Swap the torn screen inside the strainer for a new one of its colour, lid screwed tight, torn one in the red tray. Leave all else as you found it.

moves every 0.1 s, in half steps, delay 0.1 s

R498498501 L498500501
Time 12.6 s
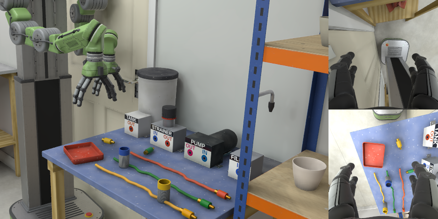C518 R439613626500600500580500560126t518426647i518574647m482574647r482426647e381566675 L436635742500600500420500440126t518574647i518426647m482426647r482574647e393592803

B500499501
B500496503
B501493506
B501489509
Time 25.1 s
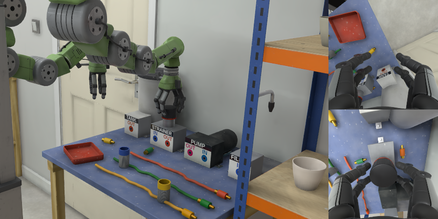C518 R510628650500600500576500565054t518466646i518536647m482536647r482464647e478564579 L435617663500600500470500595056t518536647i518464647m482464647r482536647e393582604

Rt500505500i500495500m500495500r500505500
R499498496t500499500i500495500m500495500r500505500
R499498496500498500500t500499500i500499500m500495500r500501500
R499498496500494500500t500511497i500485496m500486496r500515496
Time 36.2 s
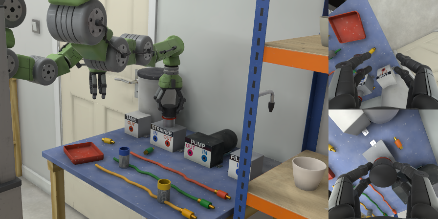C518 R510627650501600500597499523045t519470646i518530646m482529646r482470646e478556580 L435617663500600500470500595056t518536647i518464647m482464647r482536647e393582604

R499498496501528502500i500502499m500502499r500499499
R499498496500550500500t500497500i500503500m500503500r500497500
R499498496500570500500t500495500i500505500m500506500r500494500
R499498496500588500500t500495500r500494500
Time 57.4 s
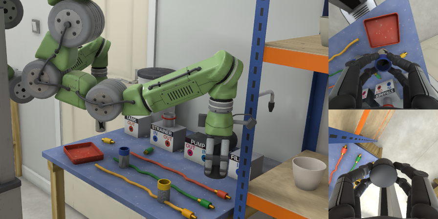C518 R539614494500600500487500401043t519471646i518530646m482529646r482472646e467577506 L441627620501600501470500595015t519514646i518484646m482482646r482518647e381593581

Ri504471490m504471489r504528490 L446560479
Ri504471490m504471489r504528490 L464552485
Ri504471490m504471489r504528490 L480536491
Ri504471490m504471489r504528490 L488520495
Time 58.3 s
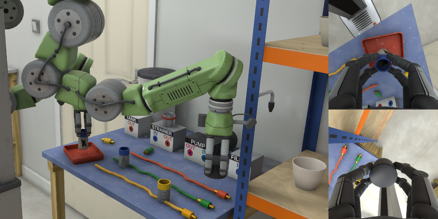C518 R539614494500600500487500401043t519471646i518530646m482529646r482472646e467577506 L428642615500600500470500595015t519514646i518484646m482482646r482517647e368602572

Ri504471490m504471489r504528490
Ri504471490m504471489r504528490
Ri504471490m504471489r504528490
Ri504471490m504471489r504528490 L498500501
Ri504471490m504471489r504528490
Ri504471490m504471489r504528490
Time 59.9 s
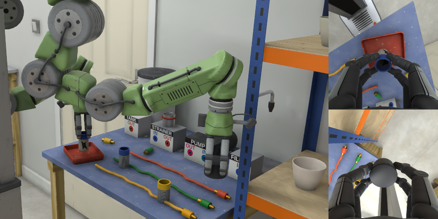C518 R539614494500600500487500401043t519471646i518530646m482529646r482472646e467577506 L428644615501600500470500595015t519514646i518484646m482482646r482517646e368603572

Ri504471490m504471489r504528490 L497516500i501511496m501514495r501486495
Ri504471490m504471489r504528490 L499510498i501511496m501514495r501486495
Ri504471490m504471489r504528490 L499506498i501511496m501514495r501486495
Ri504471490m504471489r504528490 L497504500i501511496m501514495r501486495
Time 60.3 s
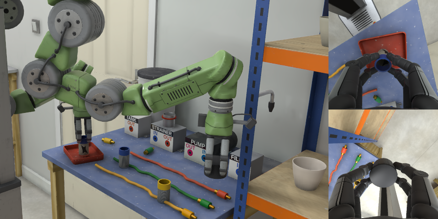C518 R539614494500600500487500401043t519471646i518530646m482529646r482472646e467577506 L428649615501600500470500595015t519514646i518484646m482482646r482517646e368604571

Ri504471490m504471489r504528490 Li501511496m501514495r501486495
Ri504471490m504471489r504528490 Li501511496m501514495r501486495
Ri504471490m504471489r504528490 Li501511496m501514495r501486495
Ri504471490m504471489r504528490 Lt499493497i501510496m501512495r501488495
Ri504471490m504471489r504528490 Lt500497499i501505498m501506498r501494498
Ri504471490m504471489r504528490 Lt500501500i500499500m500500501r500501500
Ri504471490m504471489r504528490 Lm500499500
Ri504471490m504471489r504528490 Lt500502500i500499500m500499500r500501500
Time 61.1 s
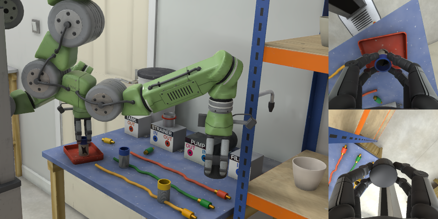C518 R539614494500600500487500401043t519471646i518530646m482529646r482472646e467577506 L428649615501600500470500595018t519516646i518482646m482480647r482519646e367605571

Ri504471490m504471489r504528490 Lt500502500i500498500m500498500r500502500
Ri504471490m504471489r504528490 Lt500504500i500496500m500496500r500504500
Ri505471490m504471489r504528490 Lt500512500i500489500m500490500r500510500
Ri505471490m504471489r505528490 Lt500516500i500485500m500486500r500514500
Ri505471490m504471489r505528490 Lt499514500i500487500m500487500r500513500
Ri505471490m505471489r505528490 Li500492500m500493500r500507500
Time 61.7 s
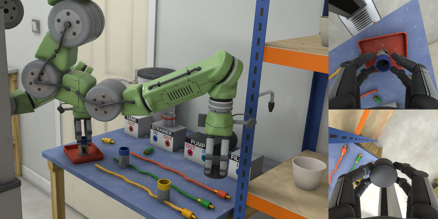C518 R539614494500600500487500401043t519471646i518530646m482529646r482472646e467577506 L428649615501600500470500595040t519528647i518472646m482471647r482529647e367605571

Ri505471490m505471489r505528490 Lr500503500
Ri505471490m505471489r505528490 Lt500501500
Ri505471490m505471489r505528490 L497498500
Ri505471490m505471489r505528490
Ri505471490m505471489r505528490 L498496501
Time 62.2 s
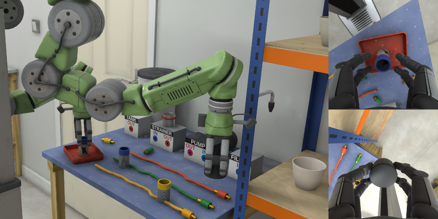C518 R539614494500600500487500401043t519471646i518530646m482529646r482472646e467577506 L428649615501600500470500595055t518536647i518465646m482464647r482535647e367605571

Ri505471490m505471489r505528490 L500492500
Ri505471490m505471489r505528490 L499486498
Ri505471490m505471489r505528490 L499478498
Ri505471490m505471489r505528490 L506462495
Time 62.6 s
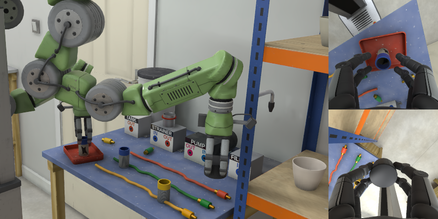C518 R539614494500600500487500401043t519471646i518530646m482529646r482472646e467577506 L429647615501600500470500595055t518536647i518465646m482464647r482535647e368604571

Ri505471490m505471489r505528490 L519446489
Ri505471490m505471489r505528490 L546456477
Ri505471490m505471489r505528490 L576480463
Ri505471490m505470489r505528490 L592498454
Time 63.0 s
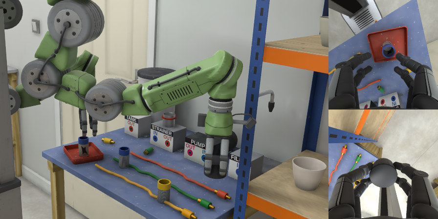C518 R539614494501600500487500401043t519471646i518530646m482529646r482472646e467577506 L436638611501600500470500595055t518536647i518465646m482464647r482535647e371601574

Ri505471490m505470489r505528490 L594506453
Rt499521493i505471490m505471489r505528490 L592506454
Ri505471490m505471489r505528490 L588506455497500500500
Ri505471491m505470489r505528490 L576504460
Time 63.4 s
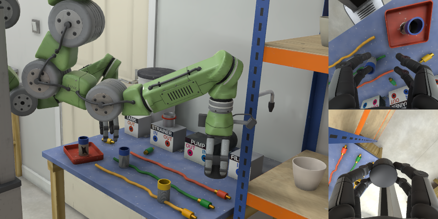C518 R539614494500600500487500401043t518471646i518530646m482529646r482472646e467577506 L457639602500600500470500595055t518536647i518465646m482464647r482535647e385602580

Ri505471491m505470489r505528490 L560502469
Ri505471491m505470489r505528490 L540502480
Ri505471490m505470489r505528490 L525502487
Ri505471490m505470489r505528490 L512500493
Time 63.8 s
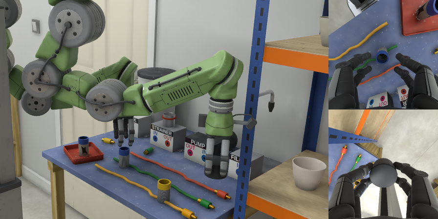C518 R539614494500600500487500401043t518471646i518530646m482529646r482472646e467577506 L469640596499600499470500595055t518536647i518465646m482464647r482535647e397601581

Ri505471490m505470489r505528490 L502498499502500499500
Ri505471490m505470489r505528490
Ri505471490m505470489r505528490
Ri505471490m505470489r505528490 L497500500t500499500i500501500m500502500r500499500
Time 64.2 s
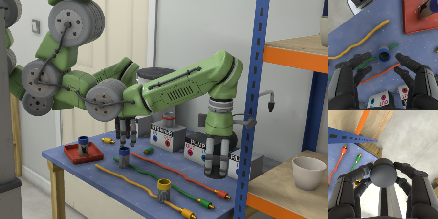C518 R539614494500600500487500401043t518471646i518530646m482529646r482472646e467577506 L470640595500600500470500595055t518536647i518465646m482464647r482535647e399601581

Ri505471490m505470489r505528490 L496508501t500495500i500505500m500505500r500495500
Ri505471490m505470489r505528490 L494516502m500505500
Ri505471490m505470489r505528490 L493526501499500498500t500495500i500505500m500506500r500495500
Ri505471490m505470489r505528490 L493532501t500495500i500505500m500506500r500495500
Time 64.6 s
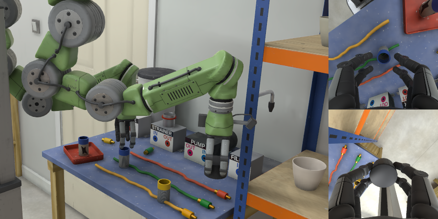C518 R539614494500600500487500401043t518471646i518530646m482529646r482472646e467577506 L470643596500600500470500595047t518531647i518469646m482468647r482532647e398602581

Ri505471490m505470489r505528490 L496530501t500495500i500505500m500506500r500495500
Ri505471490m505470489r505528490 L496524501t500495500i500505500m500506500r500495500
Ri505471490m505470489r505528490 L496518501t500495500i500505500m500506500r500495500
Ri505471490m505470489r505528490 L497512500t500495500i500505500m500506500r500495500
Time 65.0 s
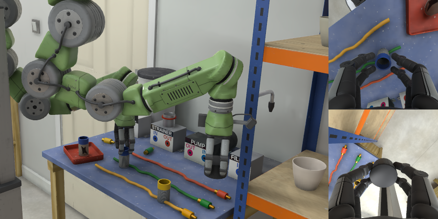C518 R539614494500600500487500401043t518471646i518530646m482529646r482472646e467577506 L469649596500600499470501595035t518525647i518474646m482475647r482526647e396605581

Ri505471490m505470489r505528490 Lt500495500i500505500m500506499r500495500
Rt499520493i505471490m505470488r505528490 Lt500495500i500504500m500506499r500495500
Ri505471490m505470488r505528490 Lt500495500i500505500m500506500r500495500
Ri505471490m505470489r505528490 L497500500t501500500i500504500m500499500r500495500
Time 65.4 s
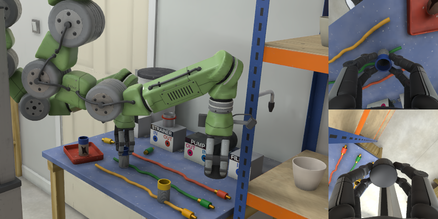C518 R539614494500600500487500401043t518471646i518530646m482529646r482472646e467577506 L469650596500600500470500595023t518519647i518480646m482481647r482520647e396605581

Ri505471490m505470489r505528490 Lt500501500i500505500m500499500r500499500
Ri505471490m505470489r505528490 L497498500t500497499i500502499m500505498r500497499
Ri505471490m505470489r505528490 L497496500t500492498i500507497m500511497r500492497
Ri505471490m505470489r505528490 L497488500t500491497i500510496m500513496r500488496
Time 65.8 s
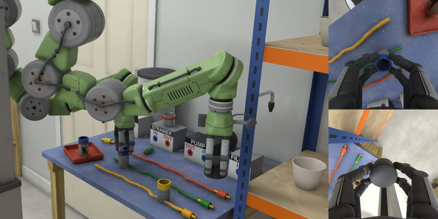C518 R539614494500600500487500401043t518471646i518530646m482529646r482472646e467577506 L469650596500600500470501595021t519518647i518482647m482482647r482519647e396605581

Ri505471490m505470489r505528490 L497476500t500493498i500509497m500510497r500490497
Ri505471490m505470489r505528490 L497452500
Ri505471490m505470489r505528490 L497428500r500491497
Ri505471490m505470489r505528490 L504410507t499493497i500509497m500511496r500490496
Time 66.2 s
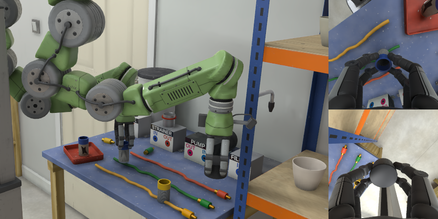C518 R539614494500600500487500401043t518471646i518530646m482529646r482472646e467577506 L469643596500600500470501595018t519517647i518483646m482483646r482518646e397604581

Ri505471490m505470489r505528490 L510404518t499492497i500511497m500512496r500488496
Ri505471490m505470489r505528490 L528414539t499491497i500512496m500514495r500487495
Ri505471490m505470489r505528490 L544434562
Ri505471490m505470489r505528490 L556452576
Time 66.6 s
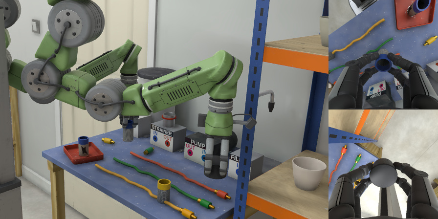C518 R539614494500600500487500401043t518471646i518530646m482529646r482472646e467577506 L474624602500600499470501595017t519516646i518483646m482483646r482517646e403591583

Ri505471490m505470489r505528490 L559462584
Ri505471490m505470489r505528490 L559464584
Ri505471490m505470489r505528490 L559464584
Ri505471490m505470489r505528490 L559466584
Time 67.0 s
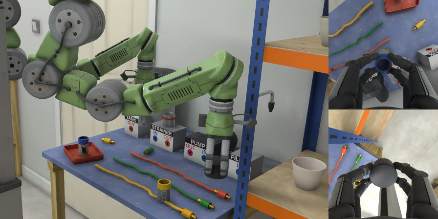C518 R539614494500600500487500401043t518471646i518530646m482529646r482472646e467577506 L485617617499600499470501595017t519516646i518483646m482483646r482517646e418581593

Ri505471490m505470489r505528490 L559470584
Ri505471490m505470489r505528490 L559480584503500497500
Ri505471490m505470489r505528490 L559492581
Ri505471490m505470489r505528490 L552500571
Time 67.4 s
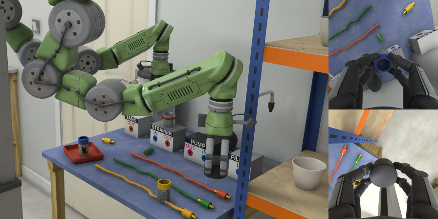C518 R539614494501600500487500401043t518471646i518530646m482529646r482472646e466577506 L500611638499600499470500595017t519516646i518483646m482483646r482517646e432572604

Ri505471490m505470489r505528490 L543504558
Ri505471490m505470489r505528490 L529504541
Ri505471490m505470488r505528490 L516502526
Ri505471490m505470488r505528490 L506502511
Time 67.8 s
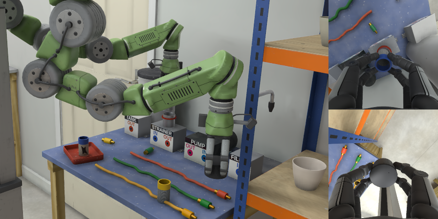C518 R539614494500600500487500401043t518471646i518530646m482529646r482472646e466577506 L509612649499600499470500595017t519516646i518483646m482483646r482517646e441561613

Ri505471490m505470489r505528490 L500500503
Ri505471490m505470489r505528490 L497500500
Ri505471490m505470489r505528490
Ri505471490m505470488r505528490
Ri505471490m505470488r505528490 L497502500500500500500
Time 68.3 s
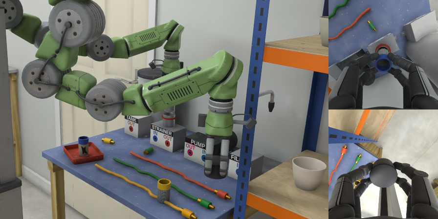C518 R539614494500600500487500401043t518471646i518530646m482529646r482472646e466577506 L509612650500600500470500595017t519516646i518483646m482483646r482517646e442560614

Ri505471490m505470489r505528490 L499506498498500501500
Ri505471490m505470489r505528490 L499512498
Ri505471490m505470489r505528490 L496520498
Ri505471490m505470488r505528490 L496528498
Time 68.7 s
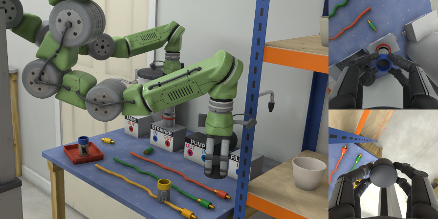C518 R539614494500600500487500401043t518471646i518530646m482529646r482472646e467577506 L510614650499600499470500595017t519516646i518483646m482483646r482517646e443559614

Ri505471490m505470488r505528490 L496536501
Ri505471490m505470489r505528490 L496538501
Ri505471490m505470489r505528490 L494538499
Ri505471490m505470489r505528490 L496532498
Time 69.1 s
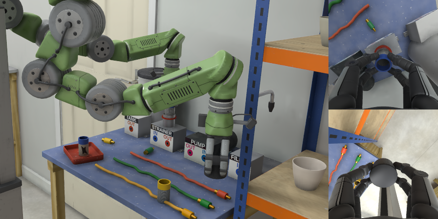C518 R539614494500600500487500401043t518471646i518530646m482529646r482472646e466577506 L510622651499600499470501595017t519516646i518483646m482483646r482517646e442561614

Ri505471490m505470488r505528490 L496522498
Ri505471490m505470488r505528490 L497510500
Ri505471490m505470489r505528490 L497506500
Ri505471490m505470489r505528490
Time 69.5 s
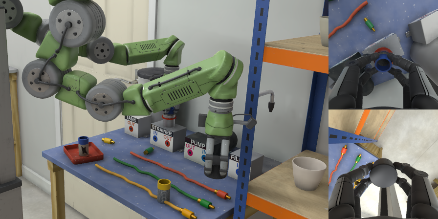C518 R539614494500600500487500401043t518471646i518530646m482529646r482472646e466577506 L510627650499600499470501595017t519516646i518483646m482483646r482517646e442562614

Ri505471490m505470489r505528490 Lt499493497i500509497m500511496r500491497
Ri505471490m505470488r505528490 L494498499t499494498i500507498m500510497r500492498
Ri505471490m505470488r505528490
Ri505471490m505470489r505528490
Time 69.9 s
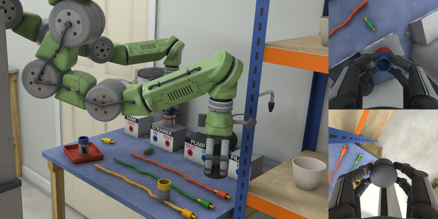C518 R539614494500600500487500401043t518471646i518530646m482529646r482472646e467577506 L510628650499600499470500595018t519517646i518483646m482483646r482517646e442562614

Ri505471490m505470489r505528490
Ri505471490m505470489r505528490
Ri505471490m505470488r505528490
Ri505471490m505470488r505528490 L494498499
Ri505471490m505470489r505528490 L493496498
Ri505471490m505470489r505528490
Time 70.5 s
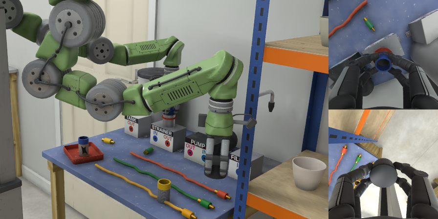C518 R539614494500600500487500401043t518471646i518530646m482529646r482472646e467577506 L510628650499600499470500595018t519517647i518483646m482483647r482518647e442562614

Ri505471490m505470489r505528490
Ri505471490m505470488r505528490
R495498504500498500500i505471490m505470488r505528490 Lt500496498i500505498m500507498r500495498
R493498514500492500500i505471490m505470489r505528490 Lt500499500i500501500m500502500r500499500
R489500530500484500500i505471490m505470489r505528490 Lt500501500i500499500m500499500r500501500
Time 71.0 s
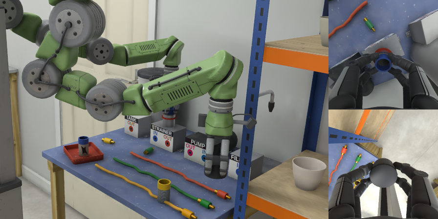C518 R539614494500600500488500401043t518471646i518530646m482529646r482472646e466577506 L510628650499600499470500595018t519517647i518483646m482483647r482518647e442563613

R484504555500476500500i505471490m505470489r505528490 Lt500501500i500499500m500499500r500501500
R477508579500470500500i505471490m505470488r505528490 L496496501t500502500i500498500m500498500r500502500
R473506593500468500500i505471490m505470488r505528490 L496494501t500503500i500497500m500497500r500503500
R472504601500468500500i505471490m505470489r505528490e482512515 L494488499t500507500i500493500m500493500r500507500
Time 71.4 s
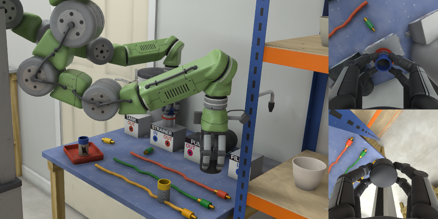C518 R536616506500600500504500400043t518471646i518530646m482529646r482472646e462577509 L510628650499600499470500595022t519519647i518481647m482481647r482520647e442563613

R472502604503468500500i505471490m505470489r505528490 L496480498t500511500i500488500m500488500r500511500
R472500604503468500500i505471490m505470488r505528490 L492472496t500515500i500485500m500485500r500515500
R472500604501468502500t499520494i505471490m505470488r505528490 L482454494t500516500i500483500m500483500r500517500
R472498604500468500500i505471490m505470489r505528490 L460450492t500517500i500482500m500482500r500518500
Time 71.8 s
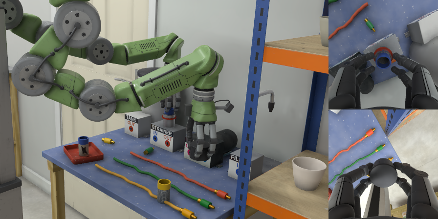C518 R530616528500600500528500404043t518471646i518530646m482529646r482472646e459579512 L509624650500600499470500595046t519531647i518470647m482470647r482531647e442563613

R471496605502468499500i505471490m505470488r505528490 L429468486
R471492605503468500500i505471490m505470488r505528490 L402488483m500493499
R469488604503468500500i505471490m505470488r505528490 L392498486r500502499
R472484604503466500500i505471490m505470488r505528490 L393500493
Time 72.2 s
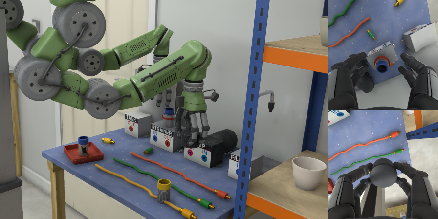C518 R524616550500600499550499414043t518471646i518530646m482529646r482472646e459579516 L496617648500600500470500595079t519547647i518453647m482453647r482547647e432575610

R474488603503466500500i505471490m505470488r505528490 L394502505
R473492605503468500500i505471490m505470488r505528490 L396502516
R473496605502468499500i505471490m505470488r505528490 L398502528
R475496604502468499500i505471490m505470488r505528490 L399502535
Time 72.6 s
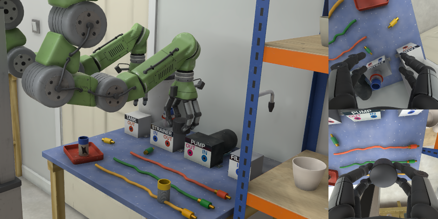C518 R518614573500600500570500429043t518471646i518530646m482529646r482472646e464576524 L474617648501600500470500595080t519548647i518452647m482452646r482548646e415582606

R475498604501468502500i505471490m505470489r505528490 L399502538
R474498603503468500500i505471490m505470489r505528490 L401502538
R472496604503468500500i505471490m505470488r505528490 L404502535
R475496604502468499500i505471490m505470488r505528490 L412502532
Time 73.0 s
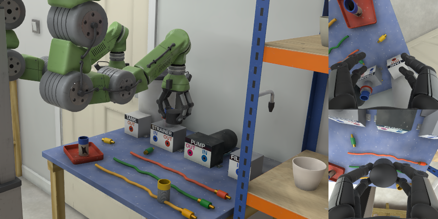C518 R512614595500600499585500448043t518471646i518530646m482529646r482472646e468575537 L453617655501600499470501595080t519548647i518452647m482452646r482548646e402582605

R480498605502468499500i505471490m505470488r505528490 L426500527501500502500
R486500605503468500500i505471490m505470489r505528490 L444500520
R493500607503466500500i505471490m505470489r505528490 L463500512
R500500607504466499500i505471490m505470488r505528490 L480500507
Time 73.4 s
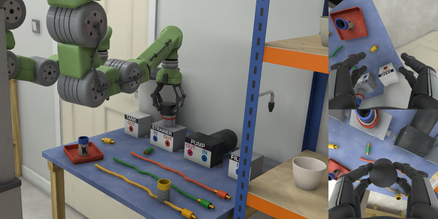C518 R508614615500600499594500467043t518471646i518530646m482529646r482472646e471571553 L439617661501600500470500595080t519548647i518452647m482452646r482548646e394582603

R506502601504468499500i505471490m505470488r505528490
R510502593503468500500i505471490m505470488r505528490 L497498497
R513500578503468500500i505471490m505470489r505528490
R513498559504470499500i505471490m505470489r505528490e518436550
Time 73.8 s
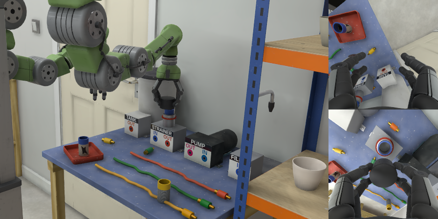C518 R507616641500600498600500494043t518471646i518530646m482529646r482472646e475562571 L435618663500600500470500595080t519548647i518452647m482452646r482548646e393582603

R509498536504476499500i505471490m505470488r505528490
R507498518504484499500i505471490m505470488r505528490
R505500503503492500500i505471490m505470489r505528490
Ri505471490m505470489r505528490
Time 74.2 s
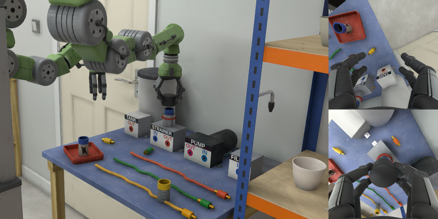C518 R508616650500600499599500511043t518471646i518530646m482529646r482472646e478552580 L435617663500600500470500595080t519548647i518452647m482452646r482548646e393582603

Ri505471490m505470488r505528490
R502498496502500499500i505471490m505470488r505528490
Ri505471490m505470489r505528490
Ri505471490m505470489r505528490
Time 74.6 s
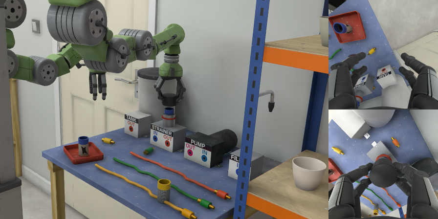C518 R509616651500600500599500513043t518471646i518530646m482529646r482472646e478552580 L435617662500600500470500595080t519548647i518452647m482452646r482548646e393582603

Ri505471490m505470488r505528490
Ri505471490m505470488r505528490
R499498493i505471490m505470489r505528490 L502498496
R501496492i505471490m505470489r505528490 L503498495
Ri505471490m504470488r505528490
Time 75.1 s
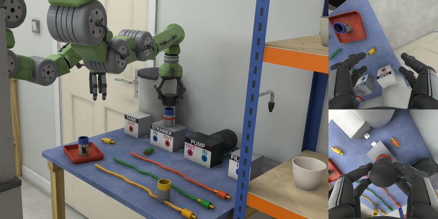C518 R509616651500600500599500513043t518471646i518530646m482529646r482472646e478552579 L435617662500600500470500595080t519548647i518452647m482452646r482548646e393582603

Ri505471490m504470488r505528490
Ri505471490m504470489r505528490
Ri505471490m504470489r505528490
R499502496i505471490m504470488r505528490
R499512496i505471490m504470488r505528490
